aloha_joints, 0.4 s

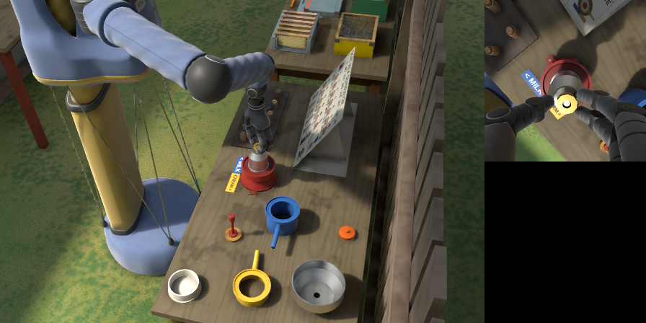R joints 96 46 -125 123 -62 -13 -148, 573 -259 173, 0 0 -100, 65 -76 0, 33, tips 0 -29 177, 15 27 178, -15 27 178. Torso joints 878. Base. Camera 698 -1681 1507, -9 70 -71, 100 9 -4
[1.680, 0.806, -2.180, 2.151, -1.080, -0.221, -2.579, 0.21, 0.000, -0.029, 0.177, 0.015, 0.027, 0.178, -0.015, 0.027, 0.178, 0.878, 0.000, 0.000, 0.000]

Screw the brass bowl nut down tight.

[1.681, 0.808, -2.180, 2.151, -1.082, -0.217, -2.582, 0.18, 0.000, -0.024, 0.177, 0.015, 0.022, 0.178, -0.015, 0.023, 0.178, 0.878, 0.000, 0.000, 0.000]
